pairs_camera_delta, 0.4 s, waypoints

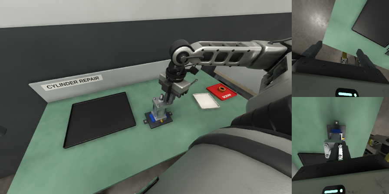R 104 16 438, 0 71 71, 59 57 -57, 12. L -409 106 213, 0 71 71, 84 -38 39, 110. Base. Head -33 45. Camera 478, 0 -71 -71

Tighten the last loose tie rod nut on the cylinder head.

R: position x=+1 y=+2 z=-2 rotation rx=+0.0 ry=+21.0 rz=+20.9 grip=-12 | L: position x=+0 y=+0 z=+0 | base forward=+0 left=+0 turn_left=+0.0 | head pan=+0.1 tilt=+0.0
